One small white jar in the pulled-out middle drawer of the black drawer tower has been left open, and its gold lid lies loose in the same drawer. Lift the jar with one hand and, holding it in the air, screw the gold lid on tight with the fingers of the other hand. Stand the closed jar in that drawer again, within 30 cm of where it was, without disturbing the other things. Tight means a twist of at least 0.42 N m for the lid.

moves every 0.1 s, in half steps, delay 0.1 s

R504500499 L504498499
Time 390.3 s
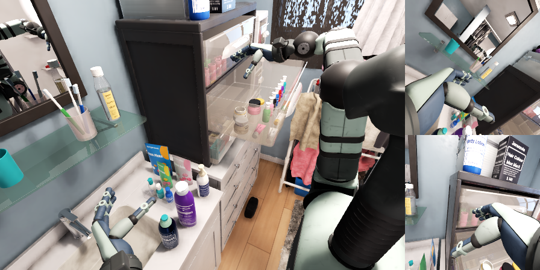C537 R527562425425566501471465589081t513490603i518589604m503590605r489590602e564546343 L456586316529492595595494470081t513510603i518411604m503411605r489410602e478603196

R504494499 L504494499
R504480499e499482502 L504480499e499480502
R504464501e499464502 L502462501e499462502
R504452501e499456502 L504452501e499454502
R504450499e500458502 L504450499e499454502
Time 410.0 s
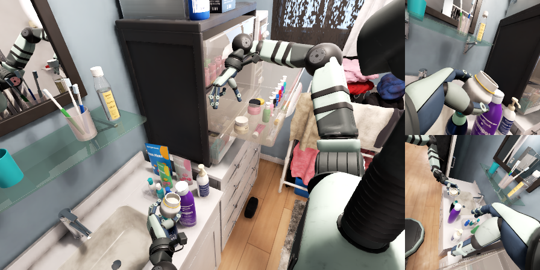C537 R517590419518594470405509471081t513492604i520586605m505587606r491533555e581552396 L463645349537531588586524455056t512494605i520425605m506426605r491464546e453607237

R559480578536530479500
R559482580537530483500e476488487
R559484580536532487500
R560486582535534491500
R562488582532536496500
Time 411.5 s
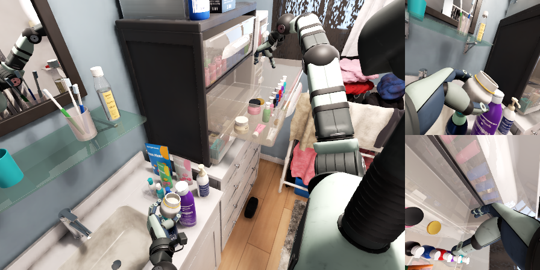C537 R567584491519597518440497580081t513492604i520586605m505587606r491533555e579553397 L463645349537531588586524455056t512494605i520425605m506426605r491464546e453607237

R531530548508550523500
R518540531503548520500
R506548517498548517500
R494556501494550516500
R485568489489550515500
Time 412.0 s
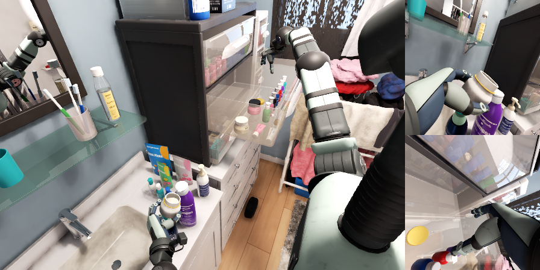C537 R574594503508598515484486598081t513492604i520586605m505587606r491533555e575558401 L463645349537531588586524455056t512494605i520425605m506426605r491464546e453607237

R481580480486546512500
R480590478486544510500
R484594483489536507500
R489590490491526504500
R494570493495516503500e477536516
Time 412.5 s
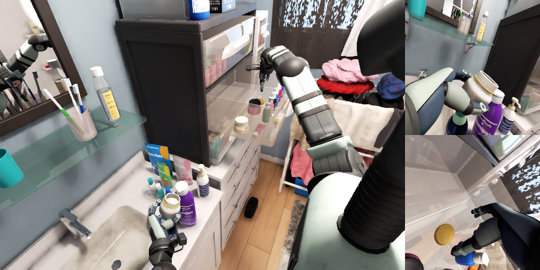C537 R568617500502600503527497596081t513492604i520586605m505587606r491533555e562562401 L463645349537531588586524455056t512494605i520425605m506426605r491464546e453607237

R499544496499508502500e484528512
R501518496
R500502494500500500500
hold
R501496496
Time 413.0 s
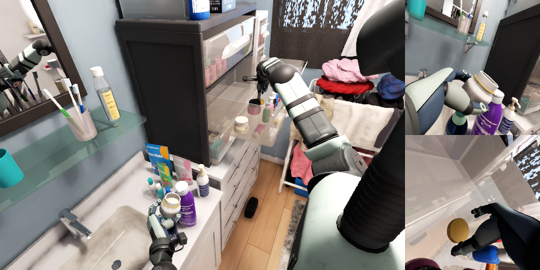C537 R568629499500600500535500594081t513492604i520586605m505587606r491533555e559567403 L463645349537531588586524455056t512494605i520425605m506426605r491464546e453607237

hold
hold
hold
R500496494
hold
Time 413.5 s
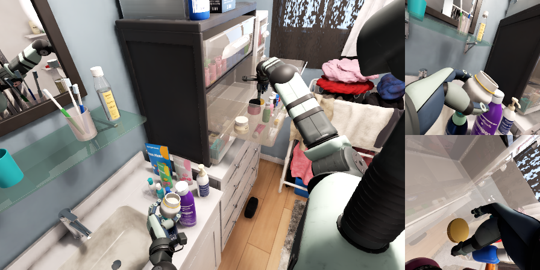C537 R568629499500600500534500594081t513492604i520586605m505587606r491533555e559567403 L463645349537531588586524455056t512494605i520425605m506426605r491464546e453607237

R500496494
hold
hold
hold
hold
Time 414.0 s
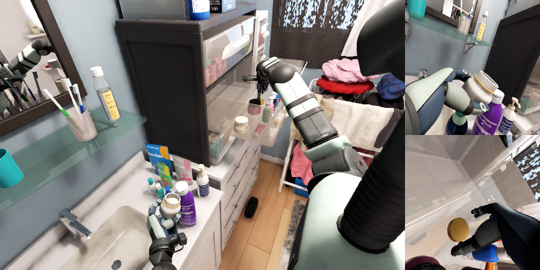C537 R568628499500600500534500594081t513492604i520586605m505587606r491533555e559567403 L463645349537531588586524455056t512494605i520425605m506426605r491464546e453607237

hold
hold
hold
R501512496t500505501i500498500m500498500
R501526498t500508501i500496500m500496500
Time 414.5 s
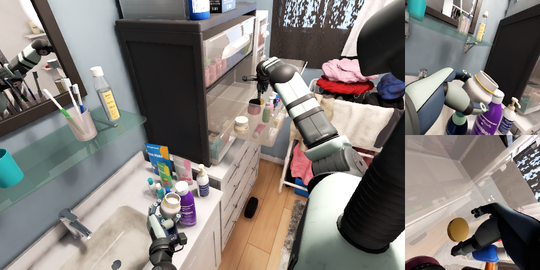C537 R568628499500600500534500594081t513492604i520586605m505587606r491533555e559567403 L463645349537531588586524455056t512494605i520425605m506426605r491464546e453607237

R501530498i500496500
R501528498i500496500m500496500
R499516496t499503500i500496500m500496500
Rt499503500i500496500m500496500
Rt500503500i500496500m500496500
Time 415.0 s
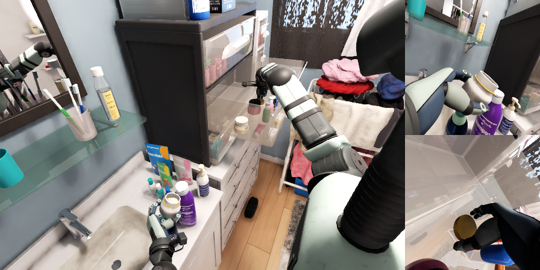C537 R568636499500600500535500594068t513500605i520580606m505581606r491533555e558570404 L463645349537531588586524455056t512494605i520425605m506426605r491464546e453607237

Rt500503500i500496500m500495500
Rt500503500i500496500m500495500
Rt500503500i500496500m500495500
Rt500503500i500496500m500495500
Rt500503500i500496500m500495500
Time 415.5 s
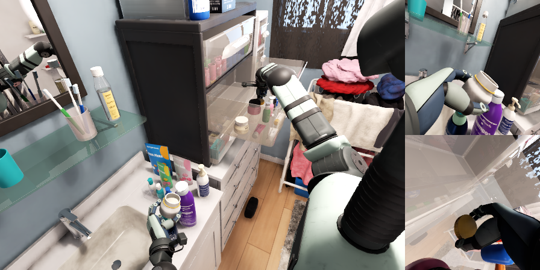C537 R567636499500600500534500594057t512505605i520574605m505574606r491533555e558570404 L463645349537531588586524455056t512494605i520425605m506426605r491464546e453607237

Rt500503500i500496500m500495500
Rt500503500i500496500m500495500
Rt500498500i500495500m500495500
Rt500510500m500495499
Rt501524497i499491499m500491497r500500498
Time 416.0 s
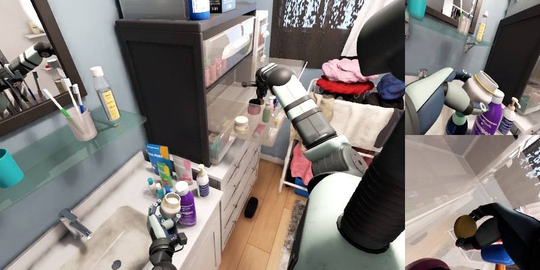C537 R567636499500600500534500594050t513506605i520569606m505568606r491533555e558570404 L463645349537531588586524455056t512494605i520425605m506426605r491464546e453607237

R501496496t503535493i499487498m500487496
R501484496r500500497
R503474495t503533492i498483497m500484496
R503470495t502532492r500500498
R501470496r500500498
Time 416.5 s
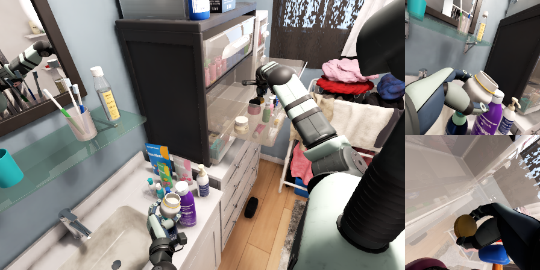C537 R568633499500600500534500594047t513509605i520569605m505568605r491534552e558568404 L463645349537531588586524455056t512494605i520425605m506426605r491464546e453607237

R501480498
Rr500500498
hold
Rr500501498
R501498496
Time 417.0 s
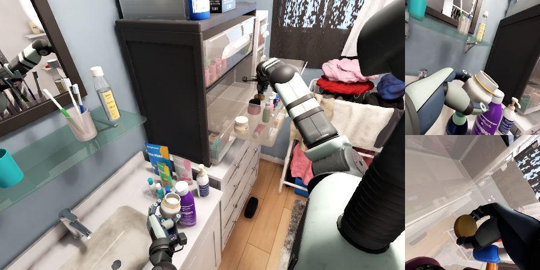C537 R568629499500600500534500594046t513509605i520569605m505568605r491534550e559567403 L463645349537531588586524455056t512494605i520425605m506426605r491464546e453607237

hold
hold
Rr500501499
hold
hold
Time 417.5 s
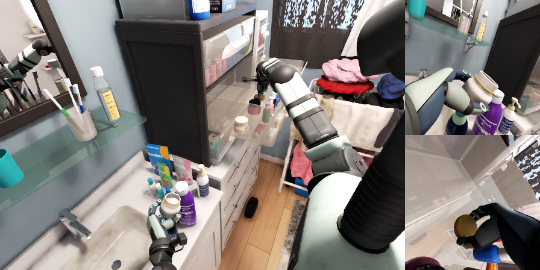C537 R568629499500600500534500594046t513509605i520569605m505568605r491535548e559567403 L463645349537531588586524455056t512494605i520425605m506426605r491464546e453607237

hold
hold
hold
hold
R498482492500498500500
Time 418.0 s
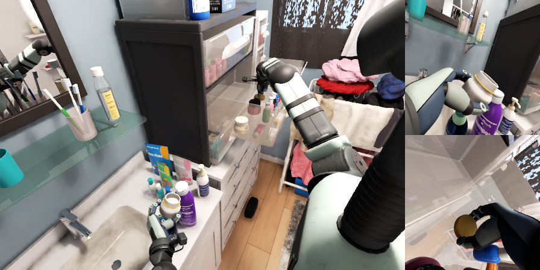C537 R568629499500600500534500594046t513509605i520569605m505568605r491535548e559567403 L463645349537531588586524455056t512494605i520425605m506426605r491464546e453607237

R497464486501492498500
R490440476505482495500
R483424463506474490500
R480422453507462486500
R477430450508452482500
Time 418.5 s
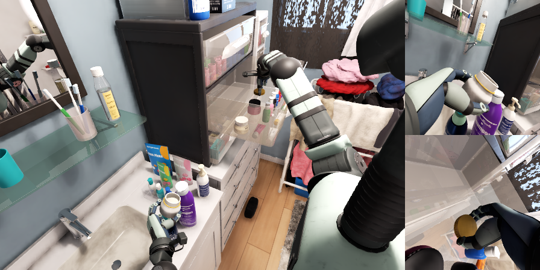C537 R565618495504600503523496597046t513509605i520569605m505568605r491535548e557559397 L463645349537531588586524455056t512494605i520425605m506426605r491464546e453607237

R475442449505448480500
R472452447503446481500e479470456
R471460443499446480500
R469464440495446481500
R468464436491446482500
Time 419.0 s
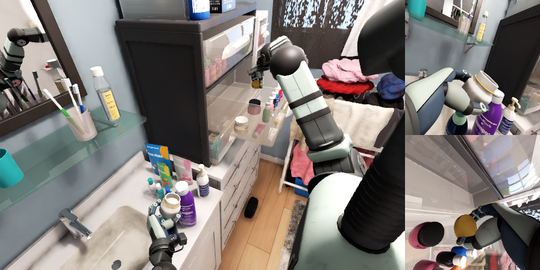C537 R558603482519597512472493596046t513509605i520569605m505568605r491535548e552548383 L463645349537531588586524455056t512494605i520426605m506426605r491464546e453607237

R467464434487446483500
R464468431484446483500
R462470429480446484500
R459470428476446485500
R459472428474448488500
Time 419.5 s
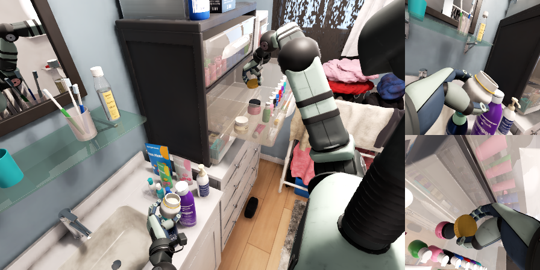C537 R548594464528595512428512569046t513509605i520569605m505568605r491535548e554542375 L463645349537531588586524455056t512494605i520426605m506426605r491464546e453607237

R457474426473450492500
R456476424472450495500
R456478422470450497500
R453480421471450501500
R449484420471452507500
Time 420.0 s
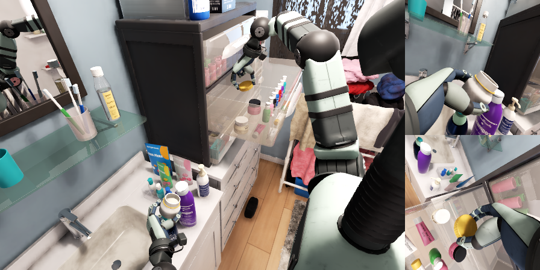C537 R535587443532595503407531521046t513509605i520569605m505568605r491535548e565540378 L463645349537531588586524455056t512494605i520426605m506426605r491464546e453607237

R446488417470452512500
R445492419470454520500
R444498417471456526500
R441504414472458530500e516518523
R439512414476460535500e503512514
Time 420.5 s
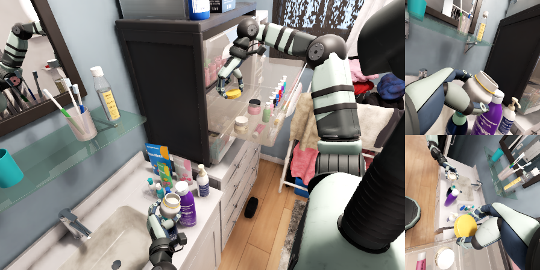C537 R519585421520597490406516470046t513509605i520569605m505568605r491535548e577546389 L463645349537531588586524455056t512494605i520426605m506426605r491464546e453607237

R442520416480462536500e492508508
R442528418484462537500e481508507
R445534419488460536500e470506505
R447540420494458534500e462506505
R447546420499458531500e455508503
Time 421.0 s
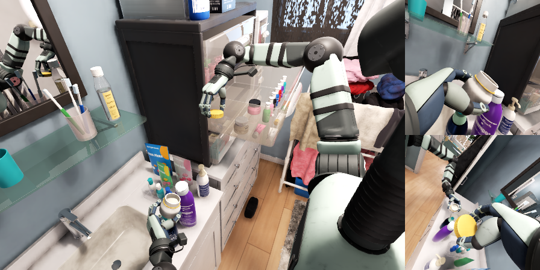C537 R502591398494597476425480437046t513509605i520569605m505568605r491535547e575547390 L463645349537531588586524455056t512494605i520426605m506426605r491464546e453607237

R450550422503458530500e447512501
R452552423507456529500e435512494
R452556423511456528500e430514491
R453558425515456525500e431518488
R455558427516456525500
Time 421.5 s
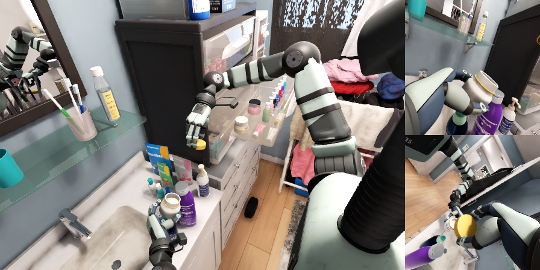C537 R487606377478594474465468412046t513509605i520569605m505568605r491535547e560549388 L463645349537531588586524455056t512494605i520426605m506426605r491464546e453607237

R455560429516454525500
R458562432518452524500
R461560442518454522500
R468554452517456520500
R480540468514466515500e458530488
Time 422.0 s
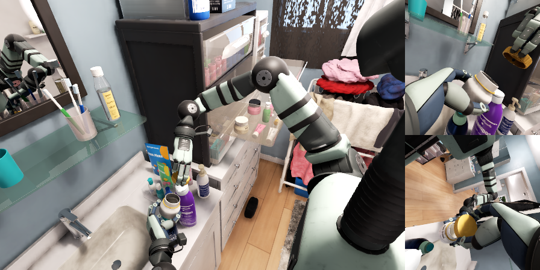C537 R473623359468592477514481403046t513509605i520569605m505568605r491535547e538555380 L463645349537531588586524455056t512494605i520426605m506426605r491464546e453607237

R489524482510478508500e477522498
R499510494505490503500
hold
hold
hold
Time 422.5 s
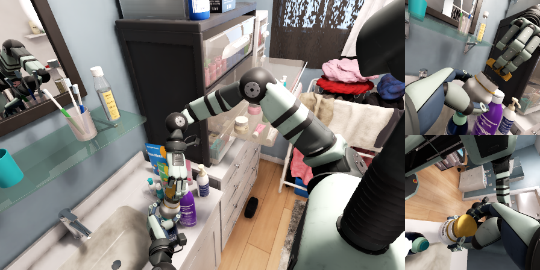C537 R469629354466591478533490406046t513509605i520569605m505568605r491535547e532558377 L463645348537531588586524455056t512494605i520426605m506426605r491464546e453607237

hold
Rt501532492i499483497r500501499
hold
R506500500
hold
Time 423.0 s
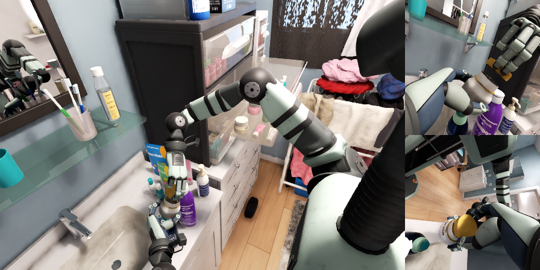C537 R469629354466591478533490406046t512509605i521568605m505568605r491536547e532558377 L463645348537531588586524455056t512494605i520426605m506426605r491464546e453607237

hold
hold
hold
R501504498
R499510496
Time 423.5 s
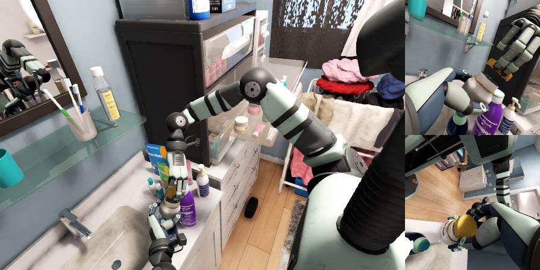C537 R470629354466591478533490406046t511509605i521568605m506568605r491536547e532558377 L463645349537531588586524455056t512494605i520426605m506426605r491464546e453607237

R497516495501500498500
R494518493t504532492
R494518491
R496518493
R499514496
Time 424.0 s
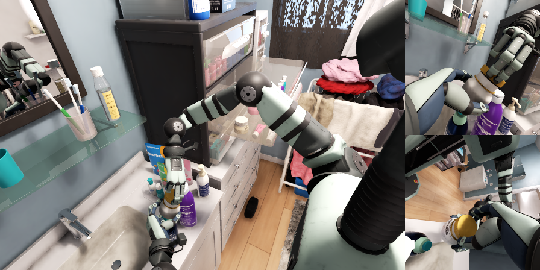C537 R468634353467592479533490406046t512509605i521568605m506568605r491536547e529561376 L463645349537531588586524455056t512494605i520426605m506426605r491464546e453607237

R500510498500502500500
R500506500496514499500
R502504501489530497500 Lt506465492i499519498m499520496
R505504503482548492500
R502502501476564487500
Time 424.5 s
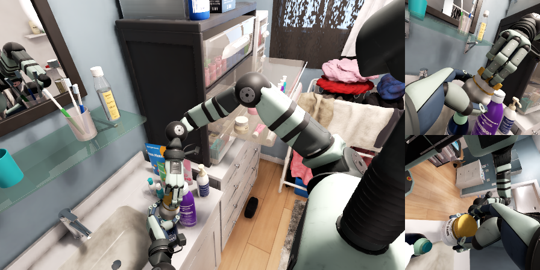C537 R467635352466591478523485404046t511510605i521569605m506568605r491536547e530561377 L463646348537531587586523455056t509494604i520426605m505425605r491464546e453607237

R502502501470578481500
R504498499466588478500t505531492i497483497
R502500500464592478500
R501500498464592478500
R501500498464592478500
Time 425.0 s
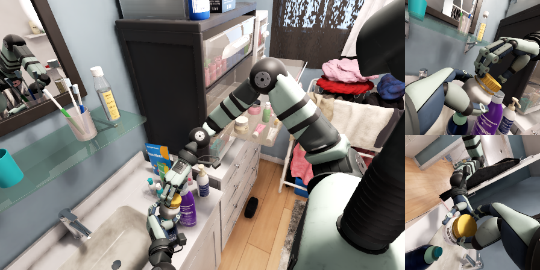C537 R467636353465591478449462423046t513509604i520568605m506567605r491536547e540553379 L463645348537531587586523455056t510494604i520426605m505426605r491464546e453607237

R501500498464592478500
R501500498466588480500
R501500496468584479500e502464435
R501500496470580481500e505472445
R501502498470576481500e501482456
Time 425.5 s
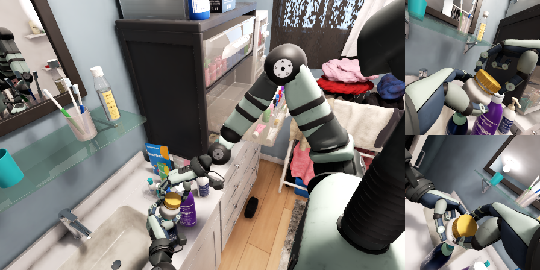C537 R468636353466591478406465503046t514509604i520568605m505567605r491536547e545543368 L463645348538531587586523455056t510495604i520426605m505426605r491464546e453607237

R500500500470576481500e490494461
R500500500470580481500e480502468
R500500498470582481500t502532492m499485497e471506458
R500500498468586479500
R499500496466592478500
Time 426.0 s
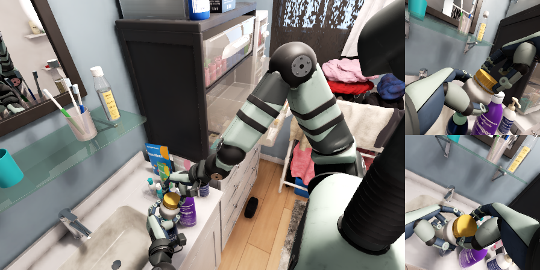C537 R468636353465591478432492573046t513509604i520568605m505567605r491536547e543541357 L463645348537531588586523455056t511495604i519426605m504426605r491464546e453607237

R501500496463594476500
R501500498463594476500
R500500500463592476500
R500500500463592476500
R500500500461594477500
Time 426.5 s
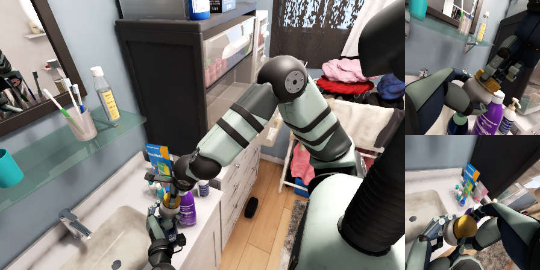C537 R467636352464591479514528595046t511509604i520568605m504567606r491536547e535545349 L463645348537530588586523455056t511494604i519426605m504426605r491464546e453607237

R500500498462592479500
R501500498466584480500
R501498498468572481500
R501498498473562484500
R500500500479552489500
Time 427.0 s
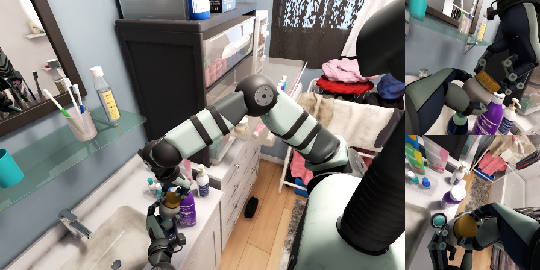C537 R467636352465591479581541542046t510509604i520568605m504568606r491536547e525555355 L463645348537530588586523455056t512494604i520426605m504426605r491464546e453607237

R500500500486530493500t509532492m500483495
R501498498
Rt513531493m500481495
hold
hold
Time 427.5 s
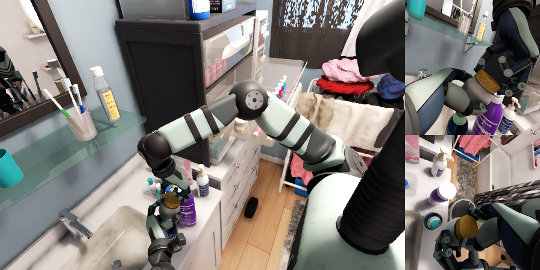C537 R467636352466592479591538518046t507510604i521568605m506569606r491536547e523558358 L463645348538531587586523454056t511495604i520426605m505426605r491464546e453607237

hold
Rt513532492m498482495
hold
hold
hold
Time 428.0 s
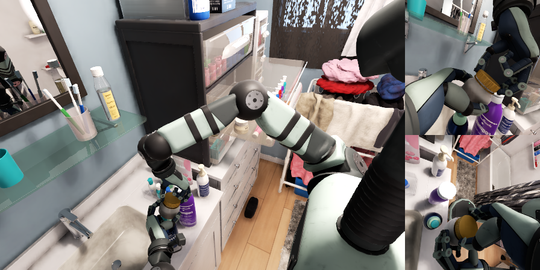C537 R467636352466592479591538518046t509509604i521568605m505569606r491536547e523558358 L463645348538531587586523454056t511495604i520426605m505426605r491464546e453607237

R500498500489524497500t513532492i497483497
R500498500482544492500
R500500502484534494500
R500500502
Rt515532492
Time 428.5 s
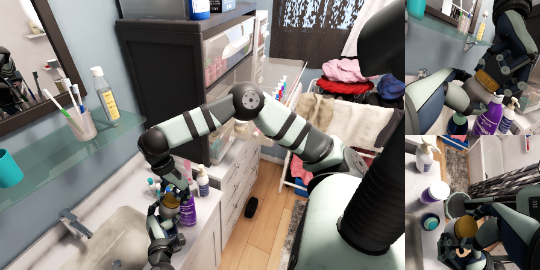C537 R467636352465591479594535497046t509509604i521568605m505569606r491536547e522561362 L463645349539531587586523454056t512494604i520426605m504426605r491464546e453606237

hold
hold
hold
hold
hold
